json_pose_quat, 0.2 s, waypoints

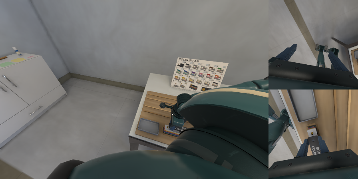R 186 -378 102, 0 0 -100, 61 -79 0, 34. L 405 339 400, 0 0 -100, 0 -100 0, 110. Base. Head -35 41. Camera 99 -48 612, 62 -43 -66, -57 -82 0
{"right": {"position": [0.186, -0.378, 0.102], "rotation": [0.001, 0.947, 0.320, -0.001], "gripper": 0.034}, "left": {"position": [0.405, 0.339, 0.400], "rotation": [0.000, -1.000, 0.000, 0.000], "gripper": 0.110}, "base": [0.000, 0.000, 0.000], "head": [-0.602, 0.720]}

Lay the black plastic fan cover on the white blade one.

{"right": {"position": [0.189, -0.376, 0.101], "gripper": 0.030}}
